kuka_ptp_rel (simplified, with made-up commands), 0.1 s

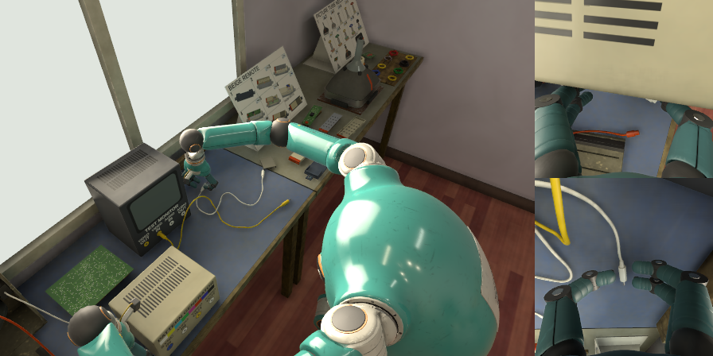R joints 88 60 -41 83 67 -104 46, 609 -300 21, 5 -13 -99, 98 -17 7, 19, tips 0 -19 130, 12 18 131, -12 18 131. L joints 100 75 -63 88 -79 80 -165, 589 256 58, 4 -25 -97, -93 34 -13, 90, tips 0 54 145, 12 -53 147, -12 -53 147. Torso joints 321. Base. Camera 194 535 967, 15 -69 -71, -98 -21 0

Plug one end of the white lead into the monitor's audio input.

R: PTP_REL {A1 0.27, A2 0.33, A3 -1.08, A4 0.07, A5 0.53, A6 0.80, A7 0.08}
R: GRIP(19.0)
